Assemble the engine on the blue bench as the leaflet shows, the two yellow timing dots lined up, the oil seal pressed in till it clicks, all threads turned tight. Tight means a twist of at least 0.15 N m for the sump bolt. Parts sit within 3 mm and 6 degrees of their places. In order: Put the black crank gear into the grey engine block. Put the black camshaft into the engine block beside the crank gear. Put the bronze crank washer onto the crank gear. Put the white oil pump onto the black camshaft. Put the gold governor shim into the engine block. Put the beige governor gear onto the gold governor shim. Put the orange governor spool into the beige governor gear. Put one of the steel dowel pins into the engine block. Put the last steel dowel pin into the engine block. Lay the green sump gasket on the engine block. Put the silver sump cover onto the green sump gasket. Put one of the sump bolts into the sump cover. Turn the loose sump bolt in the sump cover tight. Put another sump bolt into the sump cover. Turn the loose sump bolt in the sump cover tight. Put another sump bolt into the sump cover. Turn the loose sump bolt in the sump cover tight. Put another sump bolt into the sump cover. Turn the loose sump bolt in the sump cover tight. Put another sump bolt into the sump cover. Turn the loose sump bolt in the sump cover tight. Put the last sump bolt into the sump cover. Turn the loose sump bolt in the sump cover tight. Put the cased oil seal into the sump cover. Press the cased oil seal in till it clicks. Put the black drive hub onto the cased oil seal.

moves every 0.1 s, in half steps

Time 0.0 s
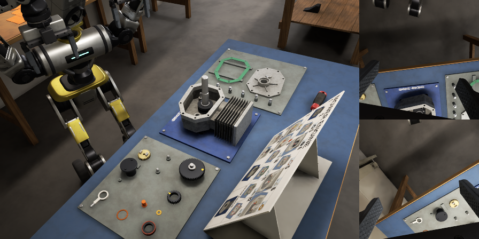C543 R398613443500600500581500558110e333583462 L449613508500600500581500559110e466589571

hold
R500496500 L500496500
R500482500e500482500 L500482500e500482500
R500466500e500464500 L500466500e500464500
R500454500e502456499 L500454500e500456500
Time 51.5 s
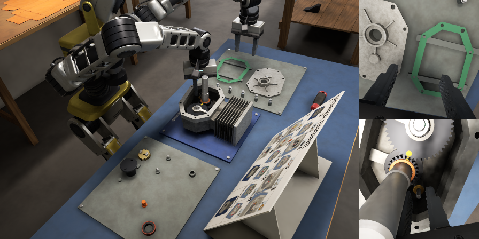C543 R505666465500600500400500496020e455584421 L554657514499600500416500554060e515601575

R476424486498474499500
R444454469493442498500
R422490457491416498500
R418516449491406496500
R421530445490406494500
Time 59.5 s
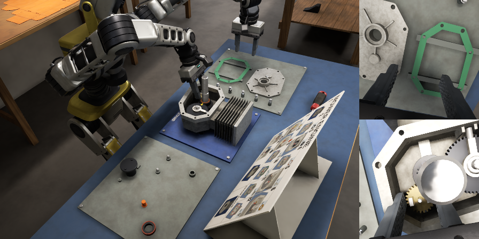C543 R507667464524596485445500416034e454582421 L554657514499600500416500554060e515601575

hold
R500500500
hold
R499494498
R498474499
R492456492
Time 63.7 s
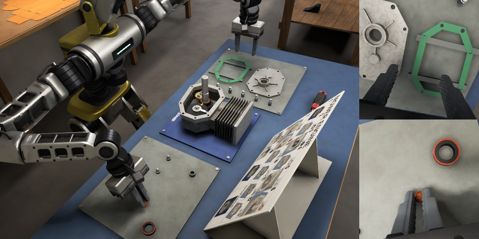C543 R459683364529594480445499417010e372624374 L554657514499600500416500554060e515601575

hold
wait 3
R501498502
R502482506
R506462513
R514452536
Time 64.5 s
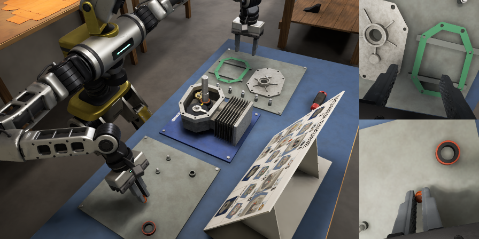C543 R460677367529594480445499417010e372623374 L553657514500600500416500554060e515601575

R523452562
R527462580
R530472589
R534476595502500499500
R535476600e577450494
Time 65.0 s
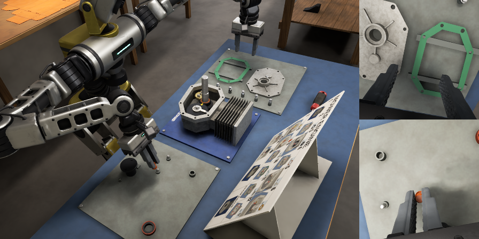C543 R468668390529594480445500417010e384615372 L554657514500600500416500554060e515601575

R536476602e587440502
R536476602
R536476602
R535476600
R535476600
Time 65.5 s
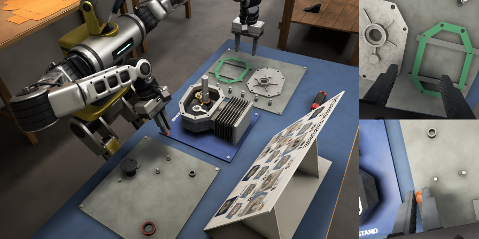C543 R477662418529594480445499417010e410600375 L554657514500600500416500554060e515601575

R538476602e598450548
R541476599e595452560
R547476597e590460565
R554476593
R561476587
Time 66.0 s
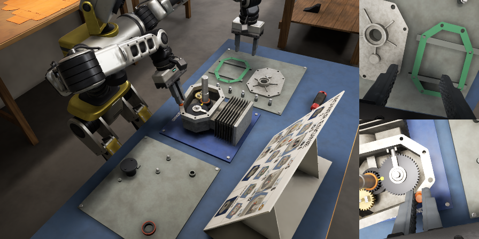C543 R490655444529594481445500417010e436588392 L554657514500600500416500554060e515601575

R563480582
R564484578
R560500571
R551518559502498499500
R532532535
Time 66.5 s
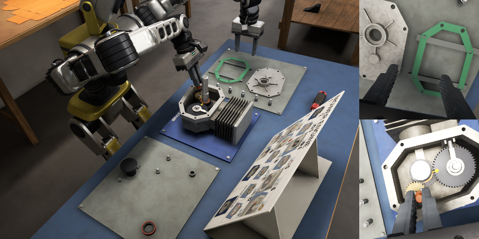C543 R505655463528594481445500416010e454588411 L554657514500600500416500554060e515601575

R514536515
R505524503
R502508499
hold
hold
R498510499
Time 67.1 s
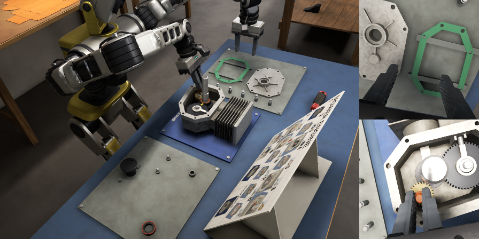C543 R506659464529594482445500416010e456591413 L554657514500600500416500554060e515601575

R498520499
R498522501499500498500e503500505
R500516500
R500514500
R500514500
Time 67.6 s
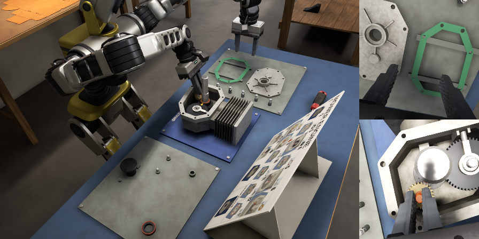C543 R506664464529594482445501416010e457592413 L554657514500600500416500554060e515601575

R500510500
hold
hold
R500500500
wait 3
R500500500500500500514
hold
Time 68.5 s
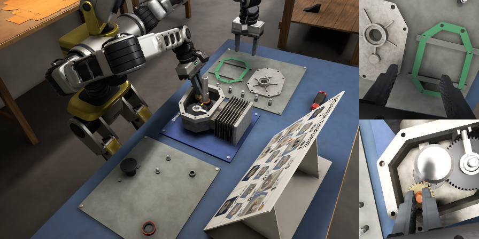C543 R506665464529594481445501416022e457592413 L554657514499600500416500554060e515601575

hold
hold
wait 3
R499486498
R497468497500502500500
R484450486501508502500
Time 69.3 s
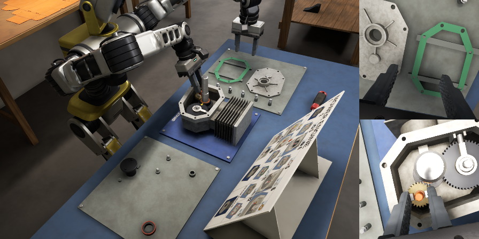C543 R505660463529594481444501417024e456591413 L554657514499600500416500554060e515601575

R467440469501514504500
R447462448503520503500
R431498434503526505500
R428522424503532505500
R435530420503532505500
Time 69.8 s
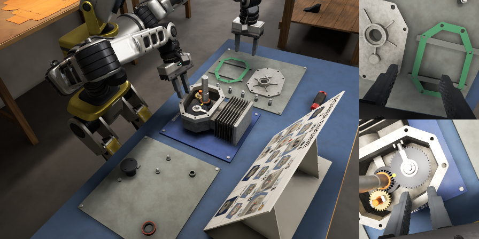C543 R490656447521595478427501432024e444587400 L554657514499600500416500554060e515601575

R444532414503532505500
R451532410505532505500e436518438
R456532406505532505500e433522441
R462532405505532505500e431530444
R464534404505532505500e428534449
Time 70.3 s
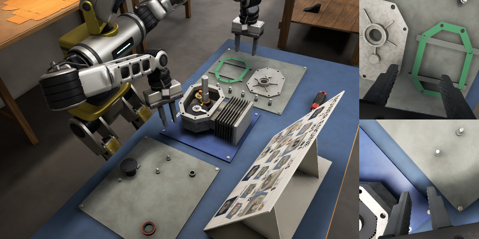C543 R477665422511597479410500457024e427593383 L554657514499600500416500554060e515601575

R464532404505530503500
R465530406505530503500
R465530408505530503500
R471528421504526501500
R479524435502522501500
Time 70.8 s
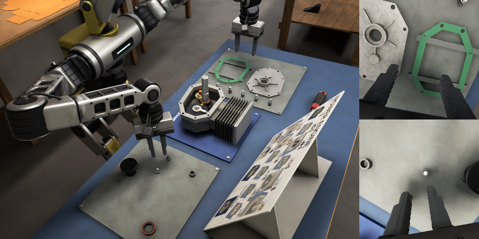C543 R469673398504598482402500482024e407604373 L553657514499600500416500554060e515601575

R484524455502516501500
R490528472500510500500
R494520485500504500500
hold
R500500500
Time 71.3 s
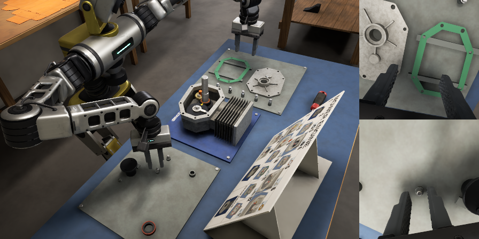C543 R467678393502599483401500488024e402608372 L554657514500600500416500554060e515601575

hold
hold
R502510501e507494502
R502524501498500501500
R502526501
R500522500
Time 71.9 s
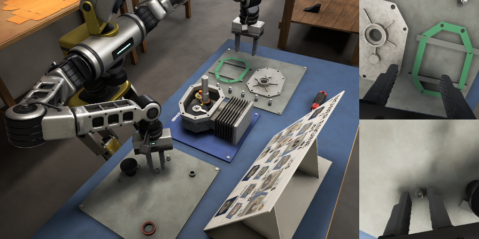C543 R467682393502598482401499488024e404608372 L554657514499600500416500554060e515601575

R498512501
hold
R500502500
hold
R500500500500500500476
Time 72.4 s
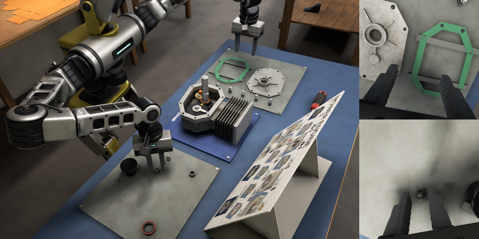C543 R467683393502598482401500488024e404608372 L554657514500600500416500554060e515601575

hold
hold
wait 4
R500484500
R501464502
R509448516 L500500500
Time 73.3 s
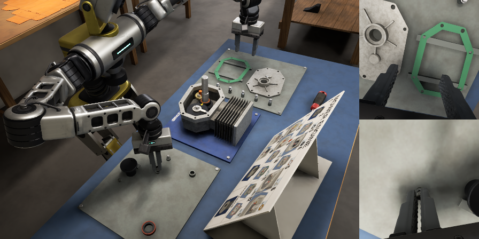C543 R467680393502598482401500488006e403607372 L554657514499600500416500554060e515601575

R519440534
R530446552
R536458565e560460523
R541462576e570458531
R546462585e576460538
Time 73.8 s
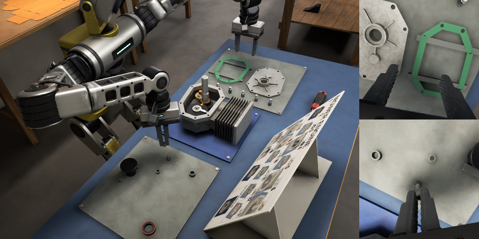C543 R475666408502598482401499488006e416598377 L554657514500600500416500554060e515601575

R547462589e578464545
R548462587e574466551
R543466577
R536474565
R526490549
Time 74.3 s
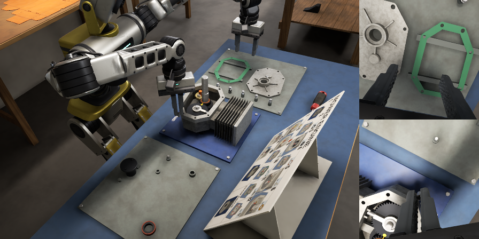C543 R487657430502598482401499488006e435589390 L554657514500600500416500554060e515601575

R518504535
R511508518
R504504507
hold
hold
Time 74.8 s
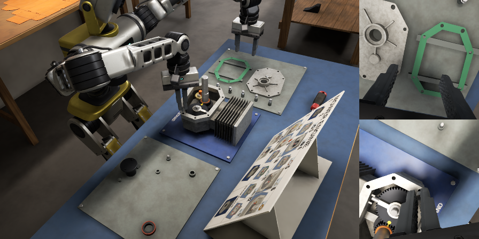C543 R489657435502598482401500488006e439589394 L554657514500600500416500554060e515601575

R499508498
R499516498
R498516499
R498514501
R500512500
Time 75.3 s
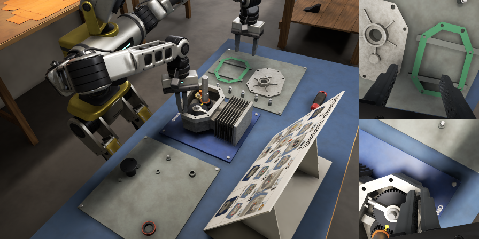C543 R489661435502598482401500488006e440590393 L554657514500600500416500554060e515601575

R499514498
hold
hold
R500502500500498500518
hold
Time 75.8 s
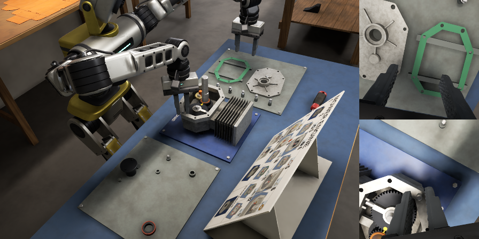C543 R489662435502598482401500487024e440591393 L554657514499600500416500554060e515601575

hold
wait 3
R500496500
R500480500
R499464496
R490466480500492500500
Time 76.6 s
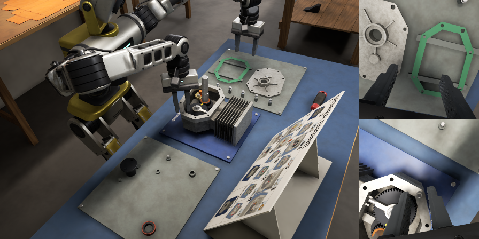C543 R489658434502598482401500487024e439590393 L554657514499600500416500554060e515601575

R481482461500480500500
R475514447500472500500
R471544439500468500500
R468560434501466502500
R467564432500466500500e440540454
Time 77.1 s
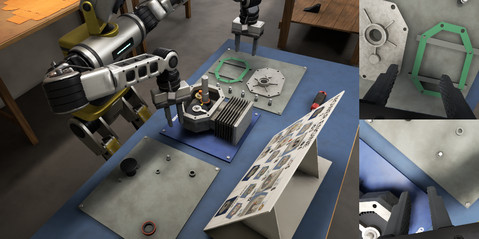C543 R482664420506598484407500462024e426596382 L554657514499600500416500554060e515601575

R468562434500468500500
R472556441500470500500
R477544454500476500500
R485530469500484500500
R494514485500492500500
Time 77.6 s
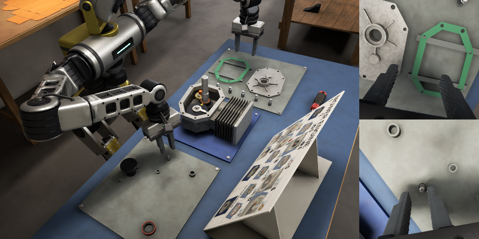C543 R476677406510598486419500441024e413606374 L553657514499600500416500554060e515601575

hold
R500500500
hold
R500502500
R500512500
R500524500498500501500
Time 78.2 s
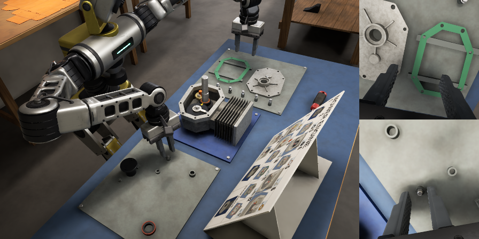C543 R475679405510599486420500440024e412607373 L554657514499600500416500554060e515601575

R500526500
R500520500
R498512501
hold
hold
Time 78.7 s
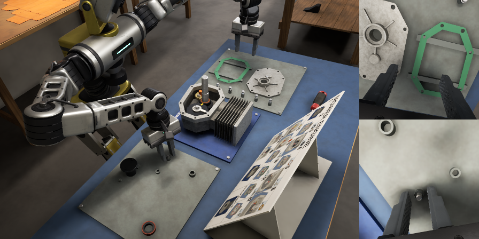C543 R475683406510598485420499440024e414608373 L554657514500600500416500554060e515601575

hold
R500500500500500500476
hold
hold
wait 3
R500488500
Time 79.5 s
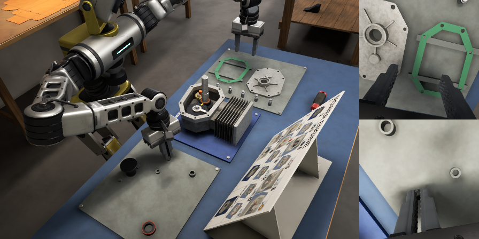C543 R475683406510598486420499440006e414608373 L554657514499600500416500554060e515601575

R502470499
R505446505500498500500
R516422512500494500500e501462512
R531414525500488500500e520454520
R548422541500480500500e542458526
